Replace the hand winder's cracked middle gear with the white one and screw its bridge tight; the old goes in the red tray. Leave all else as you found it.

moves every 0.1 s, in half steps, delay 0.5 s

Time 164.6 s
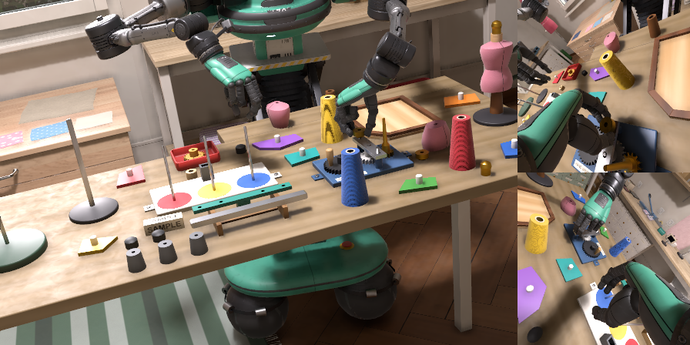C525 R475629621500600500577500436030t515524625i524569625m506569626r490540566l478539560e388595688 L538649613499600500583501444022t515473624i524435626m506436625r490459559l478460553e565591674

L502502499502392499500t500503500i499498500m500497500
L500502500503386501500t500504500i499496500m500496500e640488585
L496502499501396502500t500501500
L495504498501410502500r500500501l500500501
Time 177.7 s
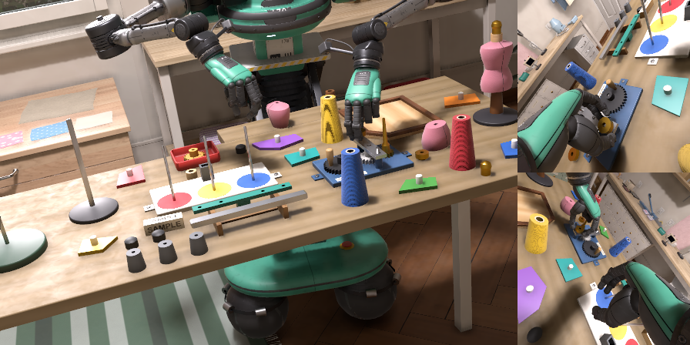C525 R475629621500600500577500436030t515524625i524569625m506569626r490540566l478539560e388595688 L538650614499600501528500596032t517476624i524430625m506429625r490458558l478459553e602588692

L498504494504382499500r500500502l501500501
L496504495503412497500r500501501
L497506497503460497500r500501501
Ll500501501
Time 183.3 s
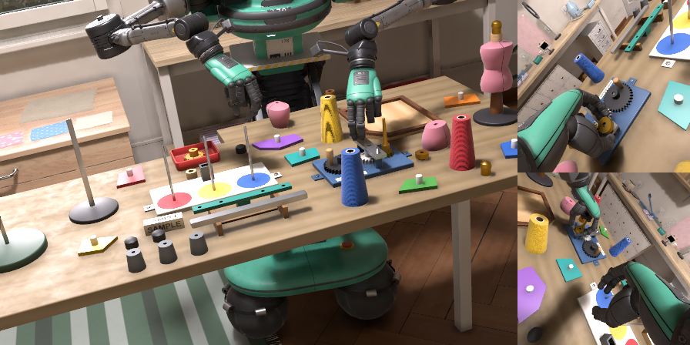C525 R475629621500600500577500436030t515524625i524569625m506569626r490540566l478539560e388595688 L538650614499600500509500600032t515477624i524430625m506429625r490460564l478461558e601590691

L497504497504418499500
L497506497504464499500
hold
L499506496502498499500
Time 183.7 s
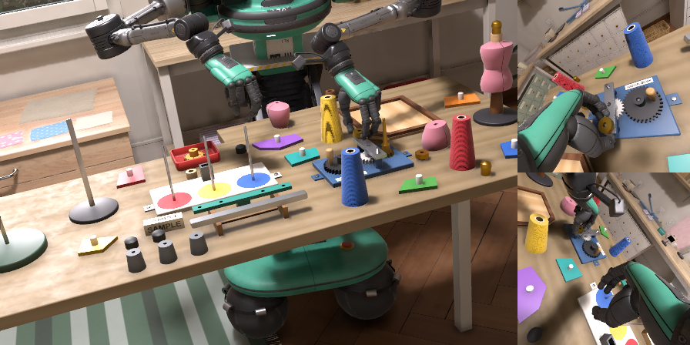C525 R475629621500600500577500436030t515524625i524569625m506569626r490540566l478539560e388595688 L538650613498600499432499573032t515477624i524430625m506429625r490460566l479461559e585594681

hold
L496504495m500502500
Lt500496501i500504501m500505500
L496504495500502500500m500505500
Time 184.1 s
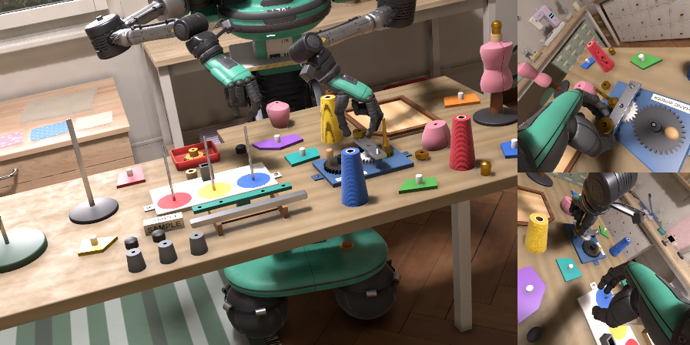C525 R474629621500600500577500436030t515524625i524569625m506569626r490540566l478539560e388595688 L538649613499600499403499523032t515477624i524430625m506429625r490460566l479461559e570596676

L498504494500504500500t500496500i500505500m500505500
L498504494502504499500i500502499m500501499
L496504495502506499500t501490497i499505498m500505498r500500499l500500499
L496504495500510500500t501481494i499508497m500508496r500500497l501500497
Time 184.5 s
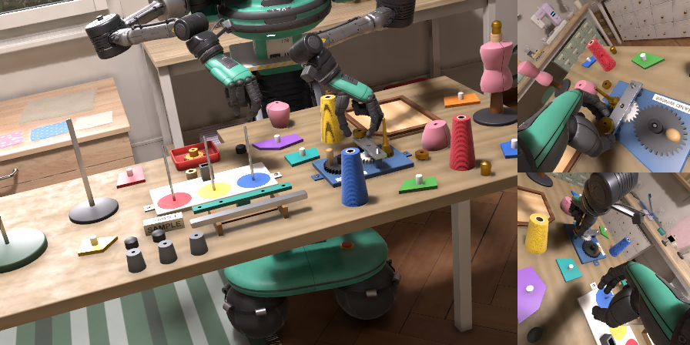C525 R475629621500600500577500436030t515524625i524569625m506569626r490540566l478539560e388595688 L538650614499600500403499522032t515477624i524430625m506429626r490460566l479461559e570596676

L498504494498540501500t502474491i498513496m500513495
L498502494498582501500r500500497e609480537
L499502496500608500500r500500497l501500497
L499502498500616500500t502477492i499510497
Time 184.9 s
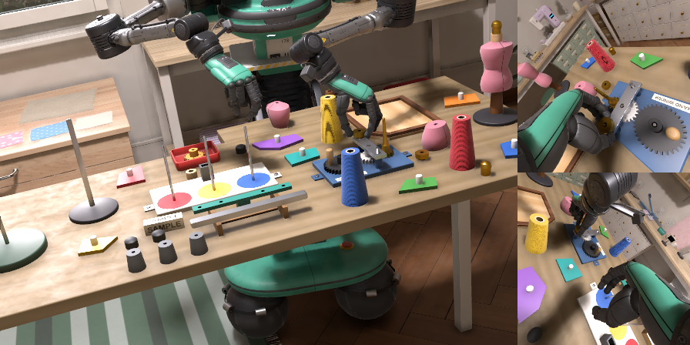C525 R475629621500600500577500436030t515524625i524569625m506569626r490540566l478539560e388595688 L538649614499600500403499524025t515474625i524434626m506434626r490460566l479461559e570596676

L499502496498616501500t502474491i498512497m499513495r500500497e620480571
L497502497498616501500t502474490r500499497l500500498
L497502497498610501500t502475491i498511497m499512495
L499502496499602503500t501479493i499510497m500511496r500499498l500499498e567476556
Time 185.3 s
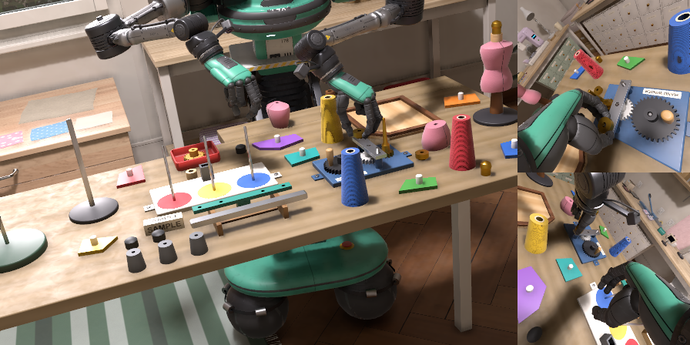C525 R475629621500600500577500436030t515524625i524569625m506569626r490540566l478539560e388595688 L538650613499600500416500554021t515471624i523436625m506435625r490460563l479461557e579595679

L499502496501594502500t501482494i499509497m500509496r499499498
L498502494499586503500t501484495i499507498m500508497l500499499
L498502494499580503500t500487496i499506498m500507497r499499499l500499499
L498502494498580501500t501487497i500505499r500498499
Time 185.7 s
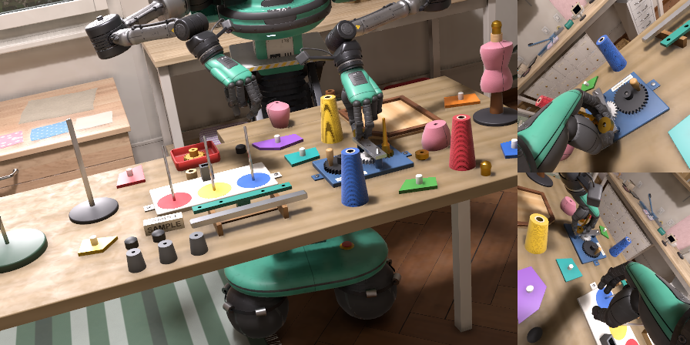C525 R475629621500600500577500436030t515524625i524569625m506569626r490540566l478539560e388595688 L538650614500600500485500599021t516471624i523436625m506435625r490460559l479461554e597591688

L498502494498584501500t501485496i499506498l500499499
L498500494498586501500t501481495i499508498m500509497
L498502494498594501500t501481494l500499500
L497502492500608500500t500480494i499509498m500510497
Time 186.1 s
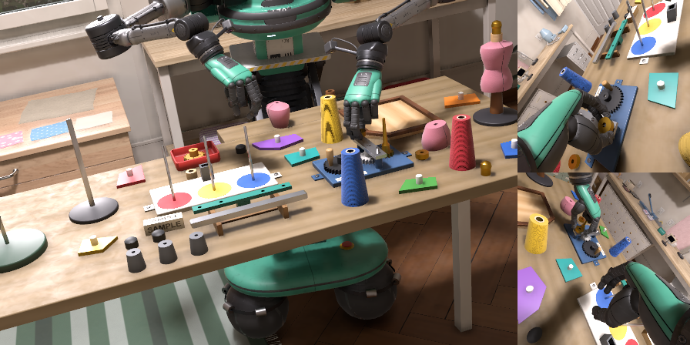C525 R475629621500600500577500436030t515524625i524569625m506569626r490540566l478539560e388595688 L538650614500600501553500585021t515471624i523436625m506435625r490459557l479460552e603589693

L497502491500610500500t500482494
L496504489500602500500t499484496i499508498m499509497
L495506487497586499500t498486496i499507498m499507497
L495504487499552498500t497489497i499505498m500506497
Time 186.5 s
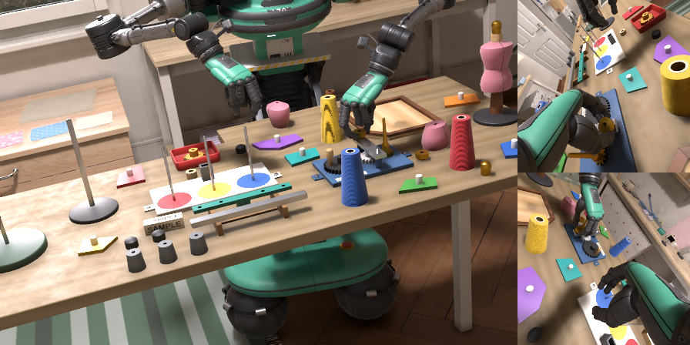C525 R475629621500600500577500436030t515524625i524569625m506569626r490540566l478539560e388595688 L539650614500600500592500539021t516472624i524436625m506435625r490457556l478459551e599593690

Lt497491498i499504499m500504498
Lt497493498
Lt497490498i499505499
Lt498492498i499504499m500504499
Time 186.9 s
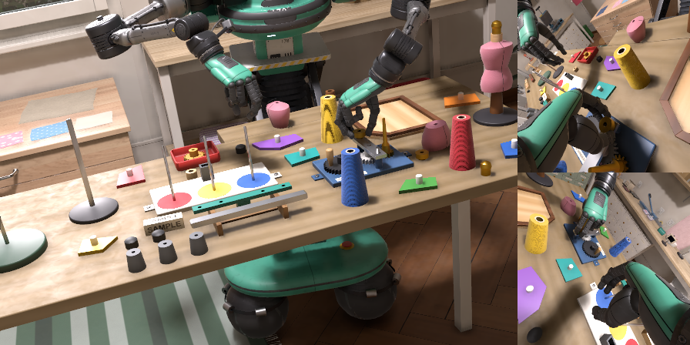C525 R475629621500600500577500436030t515524625i524569625m506569626r490540566l478539560e388595688 L539650613499600500594501465021t517472624i524435626m506435626r490457556l478458551e577594678

L496504489501494497500t499498500i500501500m500501500
L496504489502480499500t500501500i500499500m500499500
L497504492502448499500t500501500i500498500m500499500e626508541
L499504498502416499500t499501500i500498500m500497500e661510562
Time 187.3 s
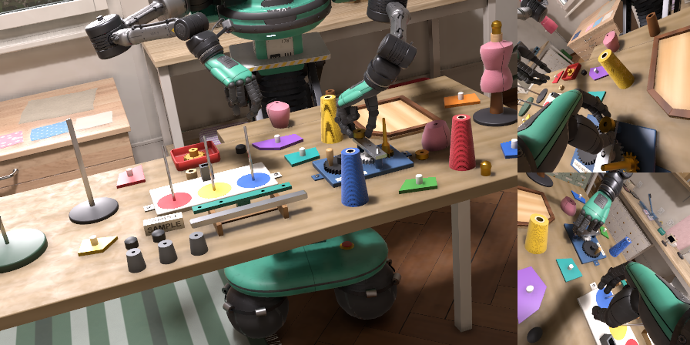C525 R475629621500600500577500436030t515524625i524569625m506569626r490540566l478539560e388595688 L538650613499600499583501444022t517472624i524435626m506435625r490457556l478458551e565592674

L501504502504396499500t500502500i500498500m500497500
L501504502502388499500t500504500i500496500m500496500
L498502501501394502500e611486577
L496504499501408502500t499502500m500498500r500501502l500501502
